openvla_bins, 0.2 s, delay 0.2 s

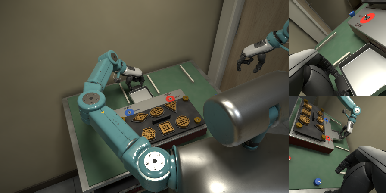R 424 -113 956, 4 68 73, -97 -14 18, 29, tips 15 16 124, 15 77 126, 6 43 74. L -42 -47 1146, 7 70 71, -89 36 -27, 20, tips 14 -23 124, 14 -70 125, 7 -45 63. Base. Camera 1683, -3 -68 -73

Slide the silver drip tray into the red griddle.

128 128 128 128 128 128 77 128 128 128 128 128 128 128 128 128 130 131 130 123 131 128 13 128 128 128 128 128 128 128 128 128 128 128 128
